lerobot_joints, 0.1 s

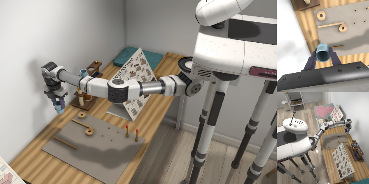R joints -43 99 97 58 79 89 84, 882 163 210, 0 0 -100, -99 14 0, 41. Torso joints 685. Base. Camera 217 1004 1126, 20 -74 -64, -96 -28 1
{"j1.pos": -43.0, "j2.pos": 98.6, "j3.pos": 97.0, "j4.pos": 57.8, "j5.pos": 78.8, "j6.pos": 88.8, "j7.pos": 84.1, "grip.pos": 37, "t1.pos": 684.5, "forward.pos": 0.0, "left.pos": 0.0, "turn_left.pos": 0.0}

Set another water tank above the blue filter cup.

{"j1.pos": -41.2, "j2.pos": 101.7, "j3.pos": 95.3, "j4.pos": 60.4, "j5.pos": 77.0, "j6.pos": 91.5, "j7.pos": 79.5, "grip.pos": 33, "t1.pos": 684.5, "forward.pos": 0.0, "left.pos": 0.0, "turn_left.pos": 0.0}
